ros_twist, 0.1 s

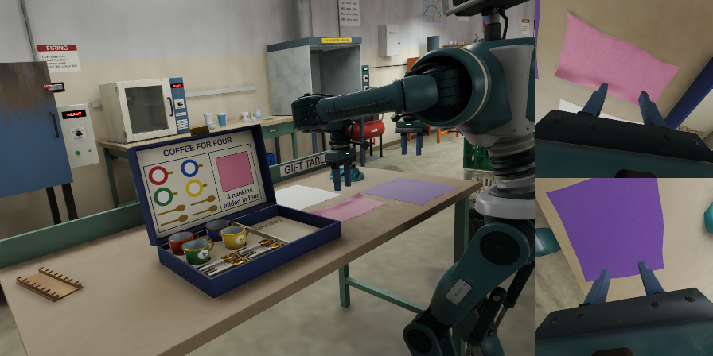R 389 -245 134, -3 10 -99, 100 -4 -3, 50. L 428 129 89, -4 3 -100, -13 99 4, 55. Base. Camera -376 1125 449, 75 -62 -24, -66 -75 -10

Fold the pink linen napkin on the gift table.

right_twist: {linear: {x: -0.050, y: -0.099, z: 0.026}, angular: {x: 0.04, y: -0.16, z: 0.00}}
right_gripper: {position: 0.050}
left_twist: {linear: {x: -0.033, y: -0.034, z: -0.013}, angular: {x: -0.07, y: -0.07, z: -0.54}}
left_gripper: {position: 0.055}
cmd_vel: {linear: {x: 0.000, y: 0.000}, angular: {z: 0.00}}
